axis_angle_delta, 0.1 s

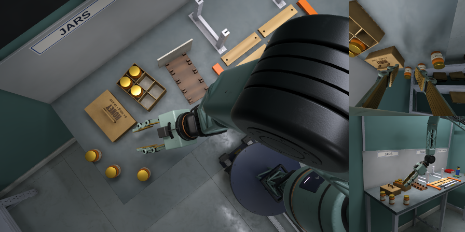R 660 442 144, 29 64 -71, -91 41 -1, 62. Camera 577 350 1104, 8 -6 -99, -61 -80 0

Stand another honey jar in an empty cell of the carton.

position: -4.6 2.6 -0.1; rotation: -0.04 0.27 0.96 2.6
